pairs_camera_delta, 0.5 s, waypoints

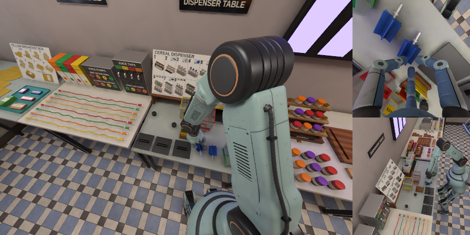R 132 162 735, 27 57 78, -96 15 22, 21, tips 0 -18 146, 16 9 146, -16 9 146. Base. Camera 721, 0 -59 -81

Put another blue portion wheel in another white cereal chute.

position x=+6 y=+13 z=+16 rotation rx=+0.0 ry=-0.1 rz=-0.1 grip=+1 thumb thumb_x=+0 thumb_y=+0 thumb_z=+0 index index_x=+1 index_y=+0 index_z=+0 middle middle_x=+0 middle_y=+0 middle_z=+0
